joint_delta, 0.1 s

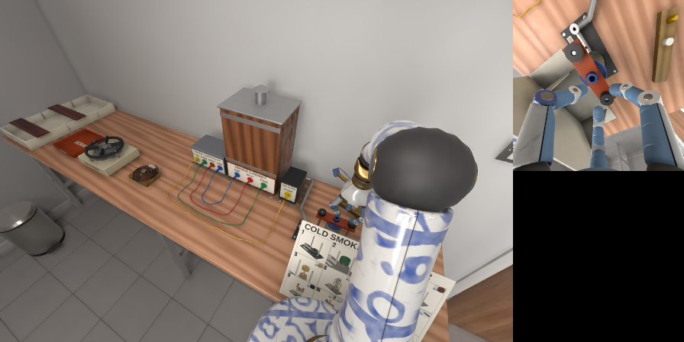R joints 0 21 -19 110 10 51 63, 466 -115 1013, 1 1 -100, 5 -100 -1, 38, tips 0 -27 146, 23 14 146, -23 13 146. Torso joints 580. Base. Camera 23 156 1609, 73 4 -69, 6 -100 0

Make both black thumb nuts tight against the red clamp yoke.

R564500547507479491240499t500500500i501501500m500500500 B500500500
